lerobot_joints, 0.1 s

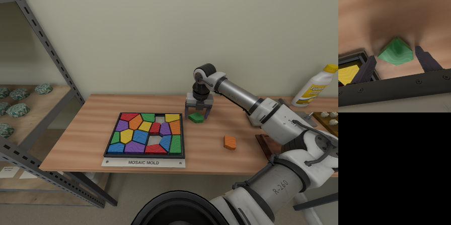R joints 58 94 -83 108 -85 95 -136, 716 -30 30, 0 0 -100, 11 -99 0, 86. Torso joints 612. Base. Camera 250 15 503, 69 13 -71, 19 -98 0
{"j1.pos": 57.7, "j2.pos": 93.6, "j3.pos": -83.1, "j4.pos": 107.9, "j5.pos": -84.5, "j6.pos": 95.3, "j7.pos": -135.6, "grip.pos": 78, "t1.pos": 612.0, "forward.pos": 0.0, "left.pos": 0.0, "turn_left.pos": 0.0}

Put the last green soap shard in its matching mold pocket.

{"j1.pos": 57.7, "j2.pos": 93.6, "j3.pos": -83.1, "j4.pos": 107.9, "j5.pos": -84.5, "j6.pos": 95.4, "j7.pos": -135.6, "grip.pos": 64, "t1.pos": 612.0, "forward.pos": -0.1, "left.pos": 0.1, "turn_left.pos": 0.0}
